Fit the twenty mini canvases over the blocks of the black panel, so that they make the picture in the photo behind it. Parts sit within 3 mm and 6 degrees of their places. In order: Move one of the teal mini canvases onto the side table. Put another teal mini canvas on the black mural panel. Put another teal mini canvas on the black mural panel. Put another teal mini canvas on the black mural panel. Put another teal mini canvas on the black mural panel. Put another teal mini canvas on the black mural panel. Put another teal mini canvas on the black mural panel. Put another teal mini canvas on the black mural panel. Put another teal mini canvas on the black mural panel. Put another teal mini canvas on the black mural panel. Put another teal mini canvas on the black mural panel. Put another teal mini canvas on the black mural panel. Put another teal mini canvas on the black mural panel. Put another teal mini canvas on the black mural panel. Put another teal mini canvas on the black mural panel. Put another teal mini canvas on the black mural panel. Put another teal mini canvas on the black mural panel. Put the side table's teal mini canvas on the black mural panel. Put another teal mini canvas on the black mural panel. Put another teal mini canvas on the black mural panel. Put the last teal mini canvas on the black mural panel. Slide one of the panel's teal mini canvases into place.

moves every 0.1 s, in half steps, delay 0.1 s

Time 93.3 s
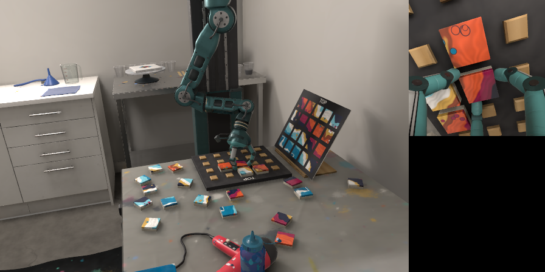C521 R531664585500600501553500585061t500461653i533519653m466519652e478590607

R500498500t500498500i502501500m498501500
R500496500t500496500i504502500m496502500
R500490500t500496500
R500480500
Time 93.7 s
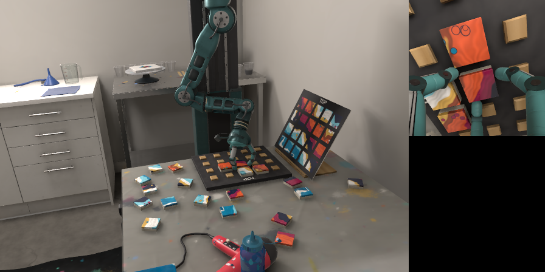C521 R531664585499600501553500585067t500458653i536521653m464521652e477590607

R502466500
R507456497500498500500
R525460486500494500500
R547470474500490500500
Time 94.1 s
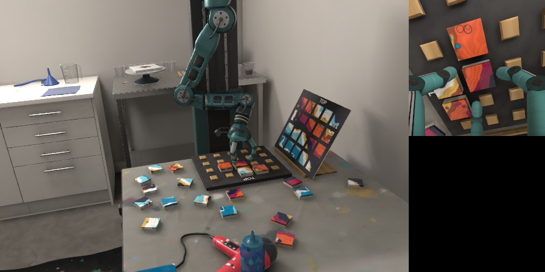C521 R532656585500600501552500585070t500456653i537522653m462522652e477589608

R574486453500484500500
R590498433500478500500
R593504417498476500500
R586502406498476500500
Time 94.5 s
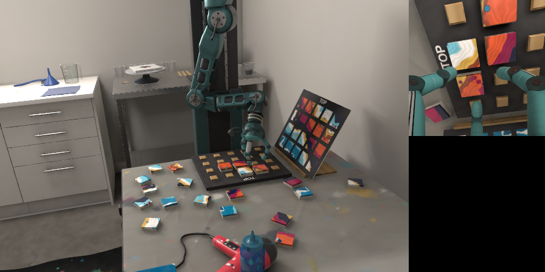C521 R548654574499600501541499591070t500456653i537522653m462522652e490595612

R574502398498476500500
R565504392498476500500
R554504386498476500500
R545504380498478500500
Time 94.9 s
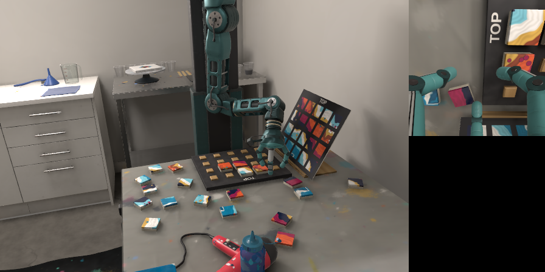C521 R563655553499600501525500597070t500456653i537522653m462522652e511600608

R531504378498478500500
R519504375500478500500
R507502373500478498500
R497502375498478498500
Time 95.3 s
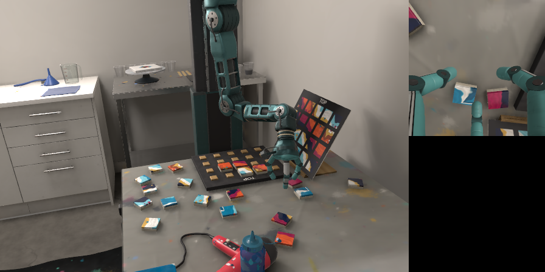C521 R568655527499600501510499600070t500456653i537522653m462522652e526600595

R484504377498480498500
R475504380498480500500
R468504388498482500500
R465504404498484500500
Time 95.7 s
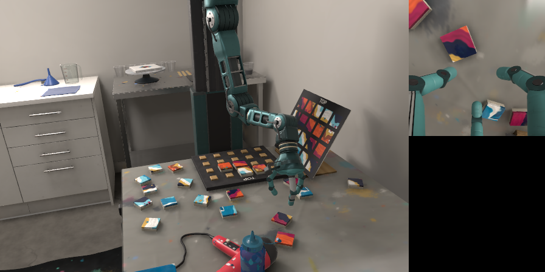C521 R565656501499600501495499600070t500456653i537522653m462522652e532596579

R473504436498488500500
R484500465
R494500489
hold
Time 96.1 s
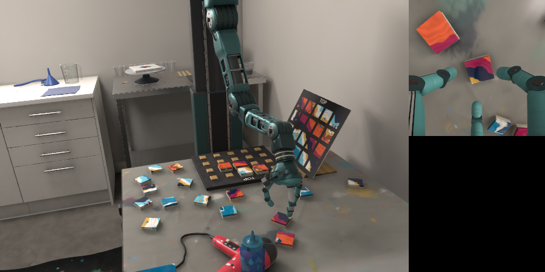C521 R560656489499600500488500599070t500456653i537522653m462522652e533592568

hold
hold
R496524499500498498500
R492546499500496498500
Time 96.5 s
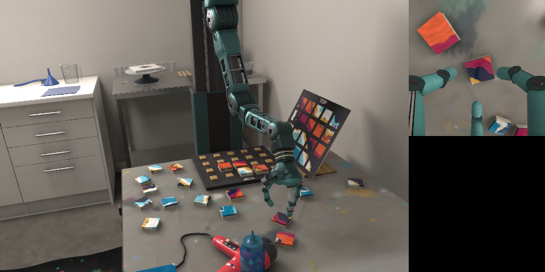C521 R560656489500600499488501599070t500456653i537522653m462522652e533592568

R492554499
R496548499
R500536500
R500524500
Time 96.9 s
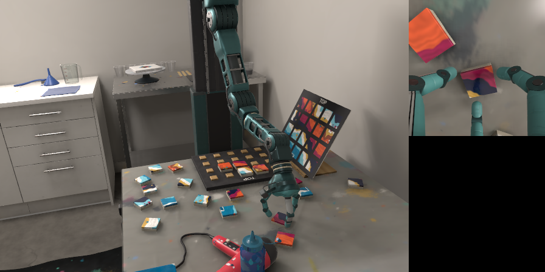C521 R558667489500600500487500599070t500456653i537522653m462522652e533591566

R500512500
R500504500
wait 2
R500498500t500505500i496497500m504498500
R500498500
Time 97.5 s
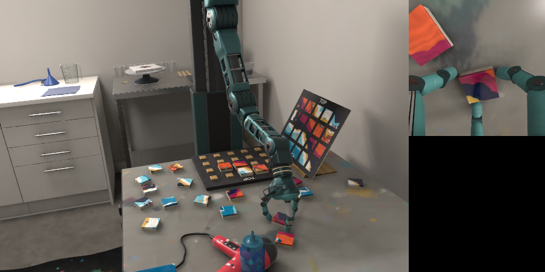C521 R558669489500600500487500599070t500456653i537522653m462522652e533590565

Rt500505500i496497500m504498500
Rt500505500i496498500m504497500
Rt500502499m502499499
Rt500505498i494496498m506496498
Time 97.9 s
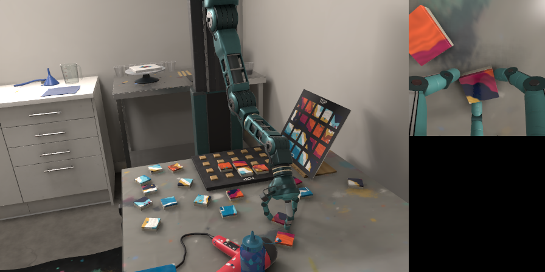C521 R558669489500600500487500599061t500462653i533519653m466520653e533590565

Rt500507498i491495497m509495497
Rm508495498
R500498500
R500490500i493496498e500490498
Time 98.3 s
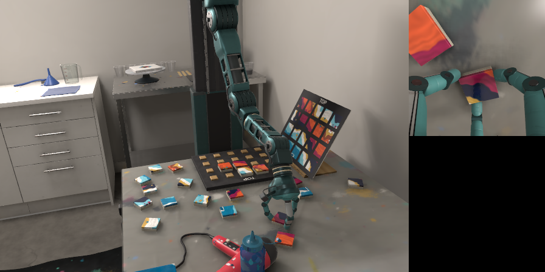C521 R558669489500600500487500599058t500463652i532518652m467519652e533590565

R500476500e500476498
R500460500e500462498
R500448500e500456502
R500444500e500454502
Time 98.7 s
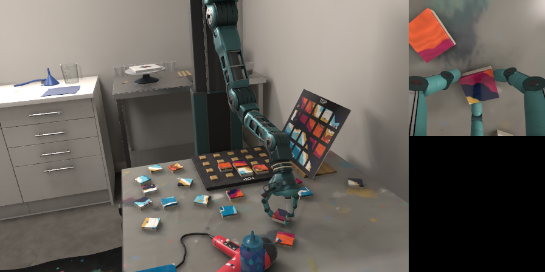C521 R558664488500600500487500599058t500463652i532518652m467519652e533586565

R500448500e500456502
R500452502e500456500
R500456502e500454498
R500456500e500452498
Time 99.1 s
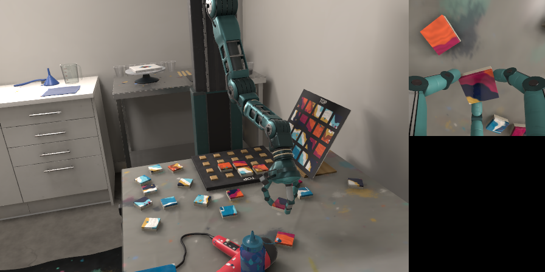C521 R558653489500600500487500599058t500463652i532518652m467519652e533577565

R500456500e503452496
R500464500e503450494
R500480500e503466494
Re503488496
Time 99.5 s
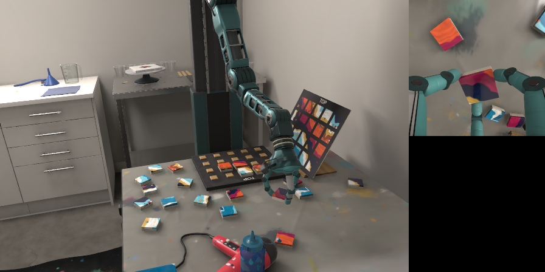C521 R558644489500600500487500599058t500463652i532518652m467519652e533567565

hold
hold
hold
R498500502
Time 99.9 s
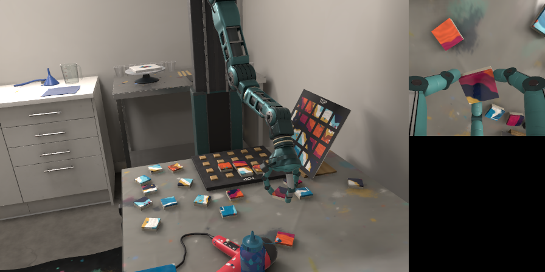C521 R558644488500600500487500599058t500463652i532518652m467519652e533565565

R489500502500504500500
R475500505500512500500
R443500512500526500500
R409502520500540500500
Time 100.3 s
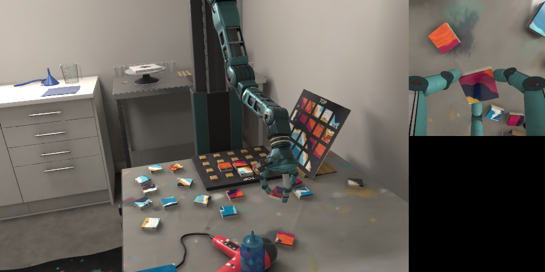C521 R555644489500600500492500600058t500463652i532518652m467519652e533566566

R385502530500552500500
R375502538500560502500
R371504547502564502500
R374504554502566502500
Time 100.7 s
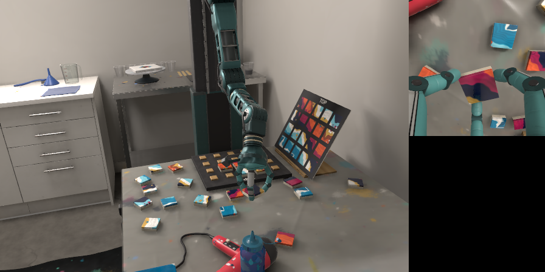C521 R531644496500600500530500595058t500463652i532518652m467519652e525571575

R381504563500566502500
R385504572500568502500m507495499
R391504582502568500500m507495499
R396504589502570500500m507494498
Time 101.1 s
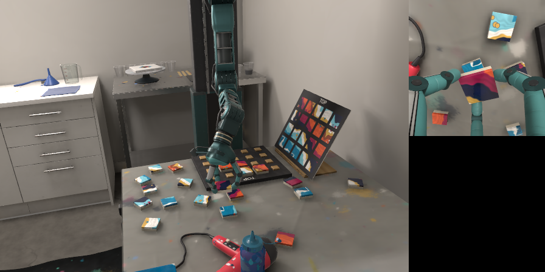C521 R507645509500600500571500571058t500463652i532518652m467519652e519574585

R405504596502572502500m507494498
R414506604502574502500m507494498
R424506612502578502500m507494498
R434506618502580502500m507494498
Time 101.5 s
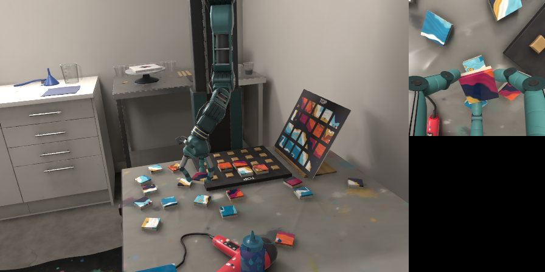C521 R488646530501600500597499526058t500463652i532518652m467519652e518575596

R447504624502582502500i493495498m507494498
R458504629502586500500i493495498m507494498
R474506631502588500500i493495498m507494498
R488506630502590500500i493495498m507494498
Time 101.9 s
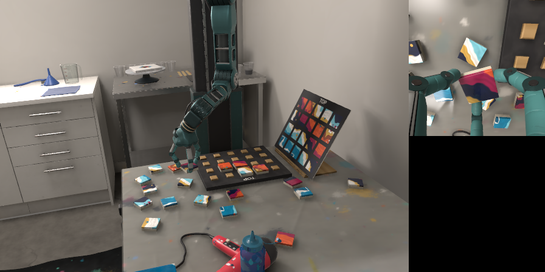C521 R477647555500600499594499467058t500463652i532518652m467519652e521575607

R505506627502592500500i493495498m507494498
R518506621502594500500i493495498m507494498
R530508611502596500500i493495498m507494498
R541506599502596500500i493495498m507494498
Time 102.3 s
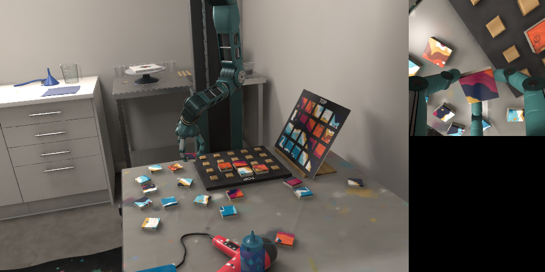C521 R479648581500600499554499416058t500463652i532518652m467519652e529574615

R549506586502594498500i493495498m507494498
R555506575500594498500i493495498m507494498
R562506562500594500500i493495498m507494498
R566504549500594502500i493495498m507494498
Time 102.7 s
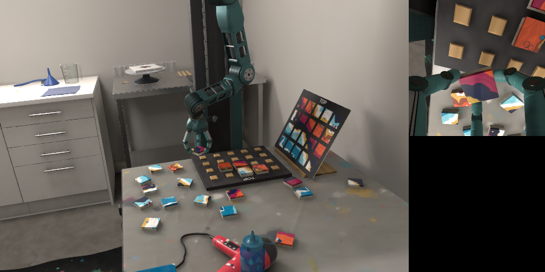C521 R489650599500600499489499401058t500463652i532518652m467519652e538572616

R566504537497594506500i493495498m507494498
R565504524495592507500i493495498m507494498
R559502511495592507500i493495498m507494498
R555502500495594507500i494495498m507494498
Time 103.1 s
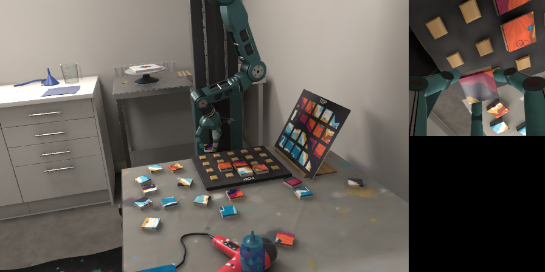C521 R502650605495600498430495429058t500463652i532518652m467519652e550569614

R546502492495594505500i494495498m507494498
R539504485496594501500i494495498m507494498
R526506478496594497500i494495498m507494498
R519508475498592491500i494495498m507494498
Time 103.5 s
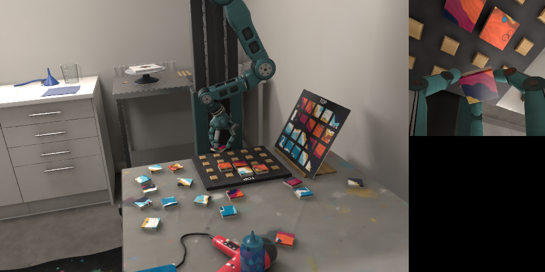C521 R512651603491600500401491489058t500463652i532518652m467519652e559565605

R509510475496586487500i494495498m507494498
R500508480496574487500i494495498m507493498
R494506487496552491500i494495498m507493498
R496504491497530495500i494495498m507493498
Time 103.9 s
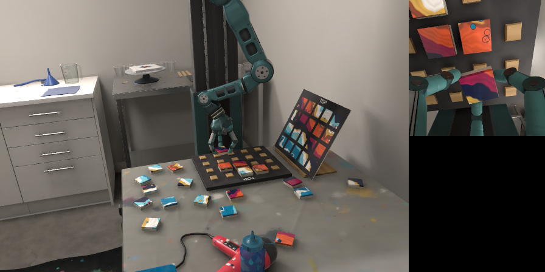C521 R513653599499600501411499545058t500463652i532518652m467519652e557566596

Ri494495498m506493498
Ri494495499m506493498
R500500500500500500500i494495499m506493498
Ri494495498m507493498
